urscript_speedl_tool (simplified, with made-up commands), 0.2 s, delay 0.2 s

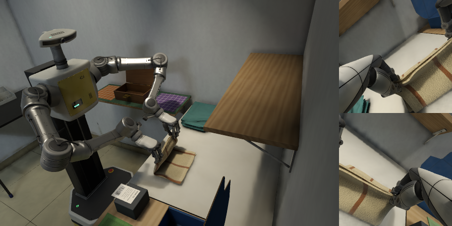R -136 778 849, 17 98 -8, 88 -19 -43, 1, tips 17 41 135, 26 58 137, 5 58 136, -12 52 132. L -51 787 1036, 17 98 -10, -87 20 46, 0, tips 17 -40 135, 26 -55 136, 10 -58 137, -11 -51 131. Base. Camera 904, -5 52 85, 100 10 0

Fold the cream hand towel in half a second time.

right: speedl(in_tool([0.002, 0.020, 0.003, 0.06, 0.01, 0.03]), a=5)
right: rq_move(255)
right: set_thumb([0.000, 0.000, 0.000])
right: set_index([0.000, 0.000, 0.000])
right: set_middle([0.000, 0.000, 0.000])
right: set_ring([0.000, 0.000, 0.000])
left: speedl(in_tool([0.001, -0.019, 0.004, -0.05, 0.00, -0.01]), a=5)
left: rq_move(255)
left: set_thumb([0.000, 0.000, 0.000])
left: set_index([0.000, 0.000, 0.000])
left: set_middle([0.000, 0.000, 0.000])
left: set_ring([0.000, 0.000, 0.000])
set_base([0.000, 0.000, 0.00])
